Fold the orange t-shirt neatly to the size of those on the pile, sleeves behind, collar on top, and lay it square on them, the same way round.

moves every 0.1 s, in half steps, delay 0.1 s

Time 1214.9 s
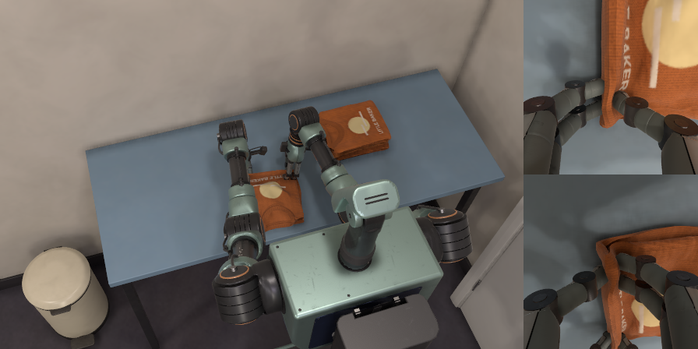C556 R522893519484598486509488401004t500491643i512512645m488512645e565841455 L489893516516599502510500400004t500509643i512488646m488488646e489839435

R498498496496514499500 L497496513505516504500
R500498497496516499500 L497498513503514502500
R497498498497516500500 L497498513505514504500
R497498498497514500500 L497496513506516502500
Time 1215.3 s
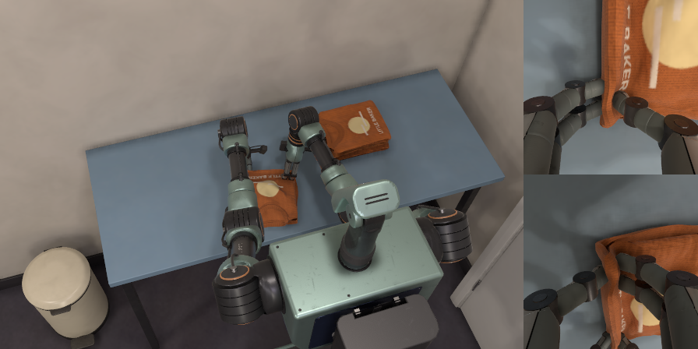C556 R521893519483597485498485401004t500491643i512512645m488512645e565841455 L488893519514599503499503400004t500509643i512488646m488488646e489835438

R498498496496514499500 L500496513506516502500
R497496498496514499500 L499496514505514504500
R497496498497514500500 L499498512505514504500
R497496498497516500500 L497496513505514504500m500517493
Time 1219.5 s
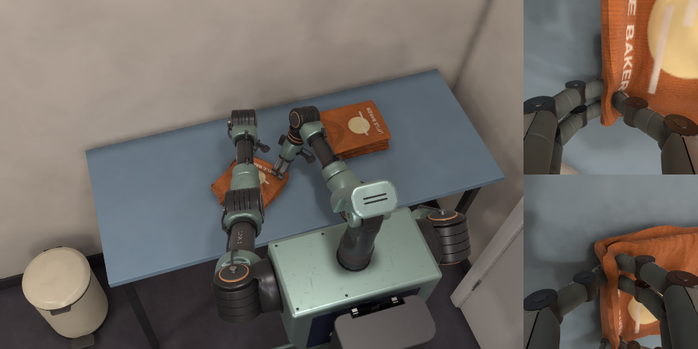C556 R517892518473594481448469421003t500491643i512511645m488511645e565839457 L489892536502598519446517418003t500508643i512488646m488488646e488824446

B515549439
Ri500484493 B518555431
B519556428
B520558426
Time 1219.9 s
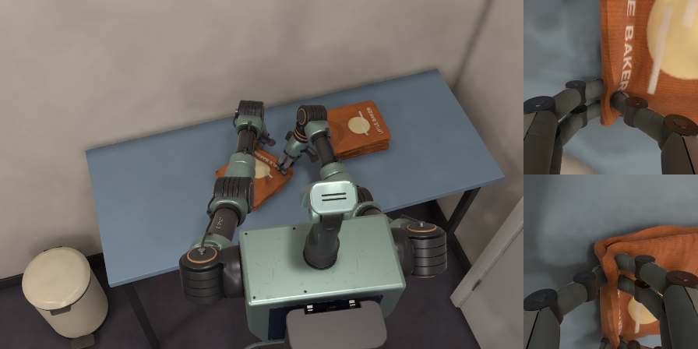C556 R521892523471595485435469431003t500491643i512511645m488511645e559839454 L497892545506598518433517428003t500508643i512488646m488489646e481823456

B520558426
B518553432
B516547439
B512537451
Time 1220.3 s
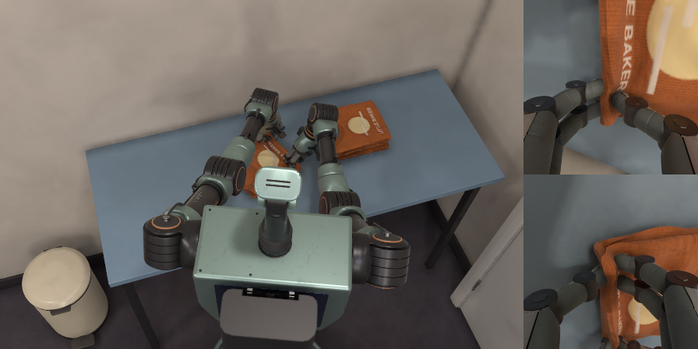C556 R528892528468595492421469446003t500491643i512511645m488511645e551839452 L509892554510598516419517444003t500508643i512488646m488489646e475823471

Lt500482490 B508528463
B505517477
hold
B500501499
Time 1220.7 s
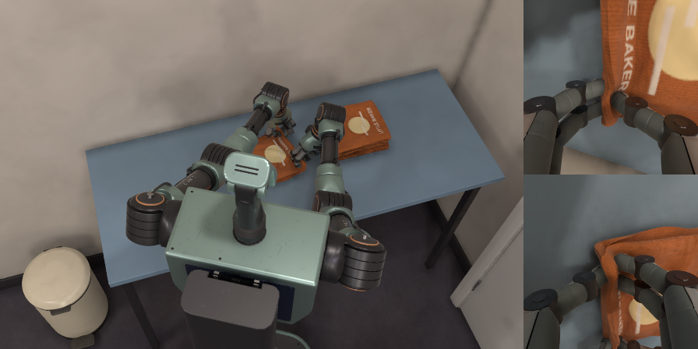C556 R533893530468595495416469456003t500491643i512511645m488511645e546839452 L517893558511598515413517454002t500508643i512489646m488489646e473824479

B500501499
B500503497
R498498499 B501504496
B501505494
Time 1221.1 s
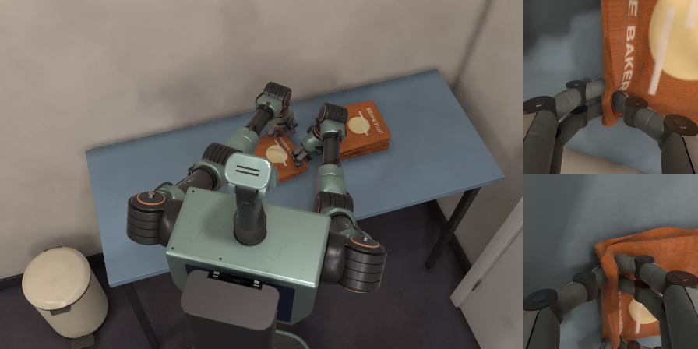C556 R534892529467594496416469456003t500491643i512511645m488511645e546839452 L518892558511598515413517455002t500508643i512489645m488489646e474824480

B502506493
B502507492
B502508491
B502508489
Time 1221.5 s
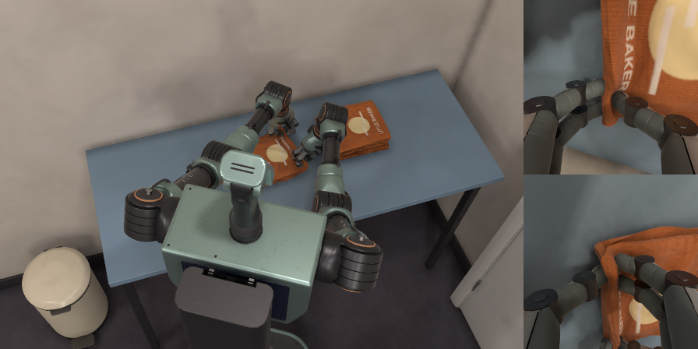C556 R534892530467595496415469458003t500491643i512510645m488511645e545839452 L519892559512598515412517456002t500508643i512489645m488489646e473824481

B502508489
B503509488
B503510488
B503510487
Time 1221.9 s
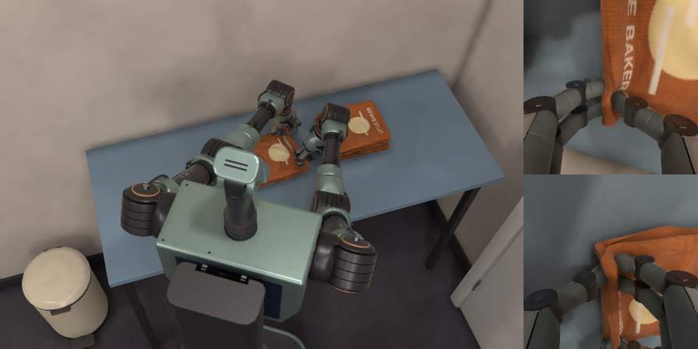C556 R535892530467595498413469461003t500491643i512510645m488511645e544839452 L521892559512598514410517459002t500508643i512489645m488489646e473824483

B503510487
B503511487
B503511487
B503510487
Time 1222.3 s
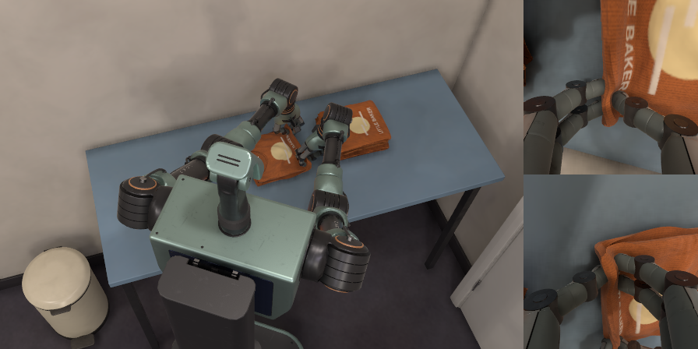C556 R537892530467595499412469464003t500491643i512510645m488511645e543839452 L524892560513598514409517463002t500508643i512489645m488489646e473824486

B503510487
B503511487
B502510488
B502510488
